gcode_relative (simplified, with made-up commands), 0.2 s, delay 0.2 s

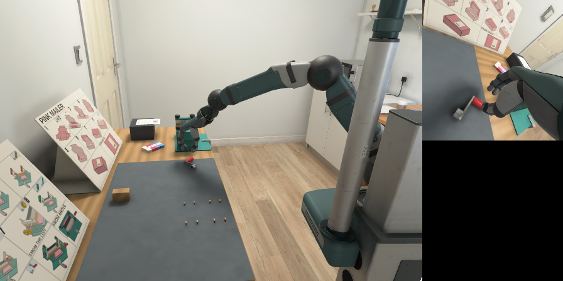R 364 586 73, -6 5 -100, 58 82 0, 29, tips 15 26 123, 24 70 125, 6 70 125. Base. Camera -622 522 527, 92 -2 -39, -2 -100 1

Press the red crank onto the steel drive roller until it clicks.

G91 G1 X-1.5 Y0.0 Z-16.6 A0.0 B0.0 C0.0 S35.5
